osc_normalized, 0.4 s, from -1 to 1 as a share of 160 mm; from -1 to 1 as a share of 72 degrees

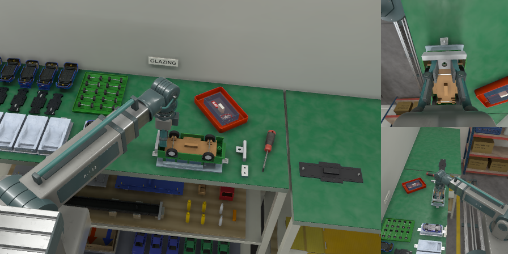R 493 -301 88, 0 0 -100, 100 0 0, 25. Base. Camera -562 -425 1337, 67 2 -74, 9 -99 5

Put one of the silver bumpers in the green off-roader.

[-0.001, 0.005, -0.027, 0.000, 0.000, 0.000, 0.55, 0.000, 0.000, 0.000]
